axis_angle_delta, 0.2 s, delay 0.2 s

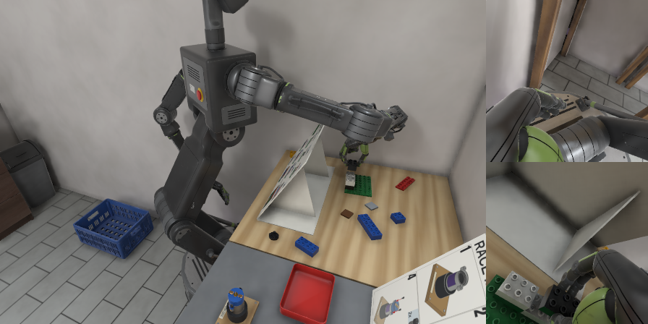R 424 -296 860, -1 1 -100, -68 73 2, 26, tips 15 25 124, 24 66 125, 6 66 125, -10 42 56, -22 42 51. L -8 112 556, -35 -70 -63, -94 27 21, 96, tips 15 12 123, 21 -106 124, 4 -106 125, -12 -107 122, -28 -104 102. Base. Camera -365 -948 1464, 37 76 -53, 89 -46 -4

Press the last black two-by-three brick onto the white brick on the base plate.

right position: -0.1 -0.1 -0.2; rotation: 0.22 -0.97 0.08 0.6; gripper: 1.1; thumb: 0.3 3.1 -1.2; index: -0.2 -1.5 -0.5; middle: -0.1 -1.5 -0.6; ring: 0.0 0.0 0.0; little: 0.1 0.0 0.0
left position: -0.1 0.0 0.0; thumb: 0.0 0.0 0.0; index: 0.0 0.0 0.0; middle: 0.0 0.0 0.0; ring: 0.0 0.0 0.0; little: 0.0 0.0 0.0
base: 0.0 0.0 0.0
